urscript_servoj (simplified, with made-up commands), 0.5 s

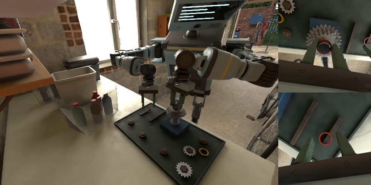R joints 113 42 -94 122 -113 73 56, 475 -120 56, 32 17 -93, 47 -88 0, 52. L joints 116 20 -78 88 -94 98 46, 539 58 152, 7 -4 -100, -38 -93 1, 33. Torso joints 410. Base. Camera 1036 188 480, -74 -49 -46, -53 85 -5
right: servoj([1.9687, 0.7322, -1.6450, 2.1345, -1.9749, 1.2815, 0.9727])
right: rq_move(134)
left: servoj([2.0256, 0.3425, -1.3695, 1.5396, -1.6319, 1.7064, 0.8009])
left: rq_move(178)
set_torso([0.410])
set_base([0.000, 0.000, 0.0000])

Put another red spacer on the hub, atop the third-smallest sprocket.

left: servoj([2.0030, 0.4241, -1.3747, 1.7292, -1.7713, 1.5973, 0.8936])
left: rq_move(200)
set_base([0.000, 0.000, -0.0003])
